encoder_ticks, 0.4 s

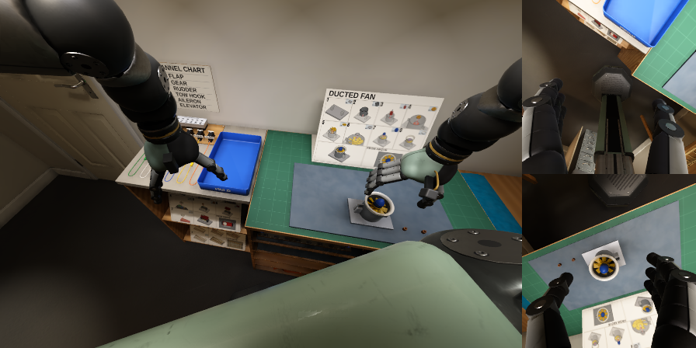R joints 39 119 -28 144 -78 24 83, 265 -430 1065, 2 1 -100, 68 74 2, 110, tips 0 -65 145, 23 62 147, 0 63 147, -23 63 147. L joints 132 24 -105 121 -71 33 -82, 404 67 1121, 0 0 -100, 0 -100 0, 126, tips 0 76 145, 23 -74 147, 0 -74 147, -23 -74 147. Torso joints 750. Base. Camera 124 -23 1469, 59 -17 -79, -28 -96 0
2492,3400,1731,3686,1155,2325,2993,110,0,-65,145,23,62,147,0,63,147,-23,63,147,3545,2319,848,3429,1235,2427,1115,126,0,76,145,23,-74,147,0,-74,147,-23,-74,147,750,0,0,2048

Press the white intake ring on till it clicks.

2480,3394,1743,3686,1147,2324,2998,110,0,-65,145,23,63,147,0,63,147,-23,63,147,3545,2318,848,3430,1235,2427,1115,126,0,76,145,23,-74,147,0,-74,147,-23,-74,147,750,0,0,2048
